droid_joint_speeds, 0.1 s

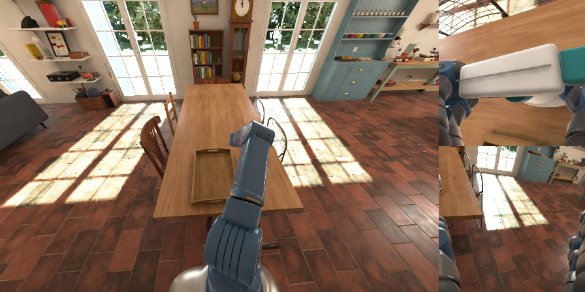R joints 32 29 3 137 83 68 -96, 386 -115 412, 44 90 -7, 89 -42 20, 115, tips 0 -72 116, 15 70 117, -15 70 117. L joints 61 53 -34 74 -75 -52 111, 274 786 232, 69 36 -63, 7 -90 -44, 70, tips 0 47 116, 15 -47 117, -15 -44 117. Torso joints 313. Camera -13 83 904, 6 74 -67, 100 -8 0

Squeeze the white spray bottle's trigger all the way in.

[0.01, 0.00, 0.00, 0.00, -0.01, 0.01, 0.00, 0.00, 0.000, 0.000, 0.000, 0.000, 0.000, 0.000, 0.000, 0.000, 0.000, -0.01, -0.03, -0.01, 0.02, -0.02, -0.01, 0.01, 0.52, 0.000, 0.010, 0.007, 0.000, 0.000, 0.000, 0.009, -0.010, -0.001, 0.000]
